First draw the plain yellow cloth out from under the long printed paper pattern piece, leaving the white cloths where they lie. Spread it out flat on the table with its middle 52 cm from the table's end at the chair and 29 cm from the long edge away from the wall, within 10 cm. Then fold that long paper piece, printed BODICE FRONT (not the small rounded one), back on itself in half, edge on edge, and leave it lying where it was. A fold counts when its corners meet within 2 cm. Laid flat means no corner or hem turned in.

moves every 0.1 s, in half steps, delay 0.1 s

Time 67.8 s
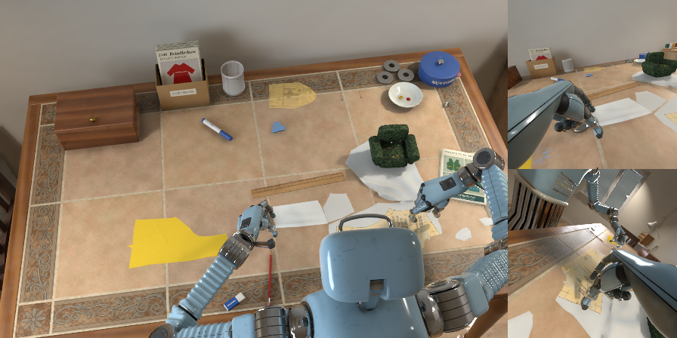C555 R621882472501600491403499474027t517553628i516624627m507569582r491563571l479561562e655838417 L510880464554584506508502400020t517442628i516380627m507431582r491437572l480439563e447857363

L603496499507496501500
L603498499507496501500e581564535
L602496497507496501500e582556533
L589498497506498500500
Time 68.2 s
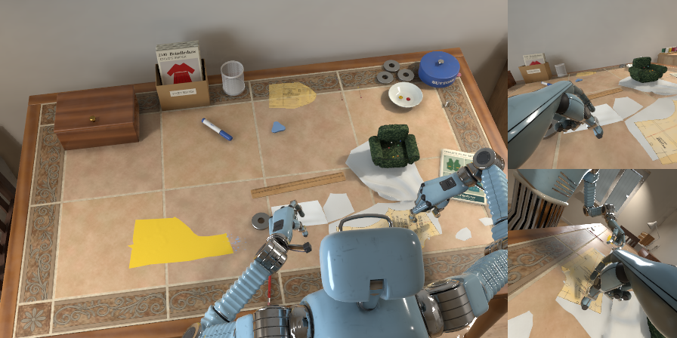C555 R621882472501600491403499474027t517553628i516624627m507569582r491563571l479561562e656838417 L533879464553584512512507401020t517442628i516379627m507431582r491437572l480439563e465872370

L572498498506498500500
L548500499
L528500498
L511500499
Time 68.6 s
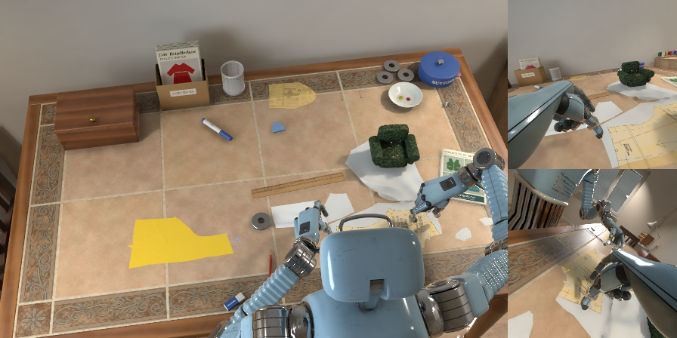C555 R621882472501600491403499474027t517553628i516624627m507569582r491563571l479561562e656838417 L547879463553584516513510401020t517442628i516379627m507431582r491437572l480439563e476877372

L503498500
hold
hold
R500512500500498500500
